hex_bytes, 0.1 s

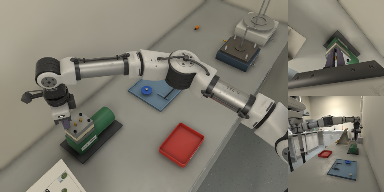R -234 719 509, 1 100 0, -32 1 95, 8. Base. Camera 866, 2 75 66, 100 -3 0

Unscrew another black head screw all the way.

7FF8008007FC80F520FF0800800800
